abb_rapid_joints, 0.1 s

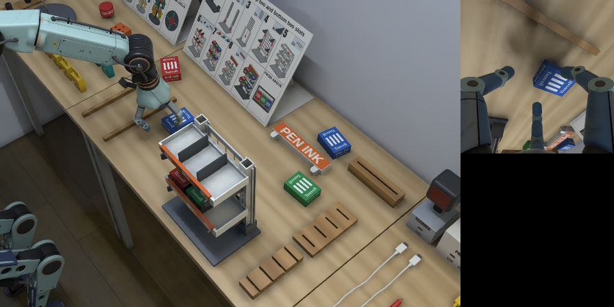R joints 28 33 74 9 57 -27, 539 -274 917, 13 -2 -99, 99 -8 13, 79, tips 0 -48 147, 41 24 146, -41 23 147. Torso joints 187. Base. Camera 44 -1197 2062, 39 48 -79, 77 -64 -1
MoveAbsJ [27.9,32.8,73.8,9.0,57.2,-27.0], vmax, fine, tool0;
g_MoveTo 79.0;
Set_thumb [0.0,-47.8,146.8];
Set_index [41.2,24.1,146.3];
Set_middle [-40.9,23.3,146.7];
Set_torso [187.1];
Set_base [0.0,0.0,0.0];

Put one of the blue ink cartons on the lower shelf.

MoveAbsJ [28.1,32.9,74.6,9.9,56.3,-28.3], vmax, fine, tool0;
g_MoveTo 79.1;
Set_index [40.5,23.9,146.5];
Set_middle [-41.9,24.0,146.9];
